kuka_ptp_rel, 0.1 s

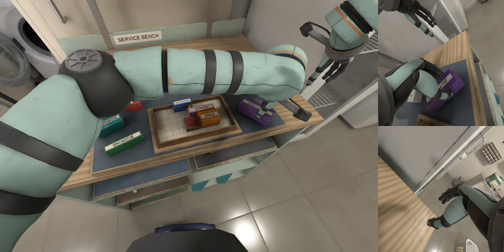R joints 124 86 -106 101 -143 112 -106, 574 -421 115, 0 0 -100, 29 -96 0, 52, tips 12 7 105, 17 71 105, 4 72 106. L joints 118 6 -78 71 88 -72 74, 506 -251 63, 0 0 -100, -73 68 0, 34, tips 13 -13 104, 18 -59 105, 3 -60 106. Torso joints 116. Base. Head -3 39. Camera 237 -7 402, 55 -4 -84, -5 -100 2

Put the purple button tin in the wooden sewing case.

R: PTP_REL {A1 -0.28, A2 -0.09, A3 0.01, A4 -0.06, A5 0.06, A6 -0.22, A7 0.18}
R: GRIP(52.5)
L: PTP_REL {A1 1.60, A2 0.73, A3 -1.18, A4 0.52, A5 1.40, A6 -1.20, A7 3.84}
L: GRIP(19.6)
SET_torso({t1 0.9})
